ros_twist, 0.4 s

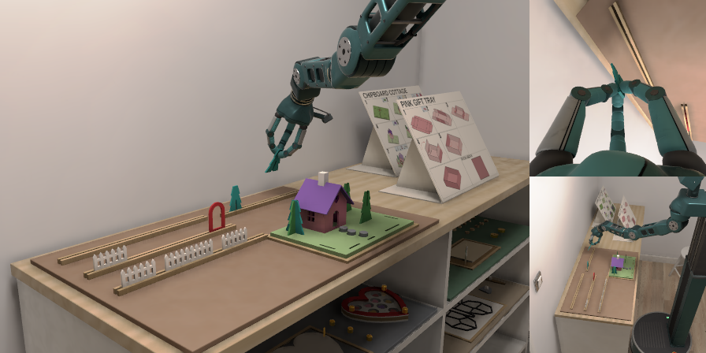R 635 -381 944, 42 5 -91, -36 93 -11, 0, tips 0 -7 150, 10 6 152, -6 4 150. Base. Camera -107 744 1193, 56 -80 -23, -82 -57 -1

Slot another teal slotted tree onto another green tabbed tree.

twist: {linear: {x: 0.000, y: 0.000, z: 0.085}, angular: {x: 0.00, y: 0.00, z: 0.00}}
gripper: {position: 0.001}
thumb: {thumb_x: 0.000, thumb_y: 0.000, thumb_z: 0.000}
index: {index_x: 0.000, index_y: 0.000, index_z: 0.000}
middle: {middle_x: 0.000, middle_y: 0.000, middle_z: 0.000}
cmd_vel: {linear: {x: 0.000, y: 0.000}, angular: {z: 0.000}}
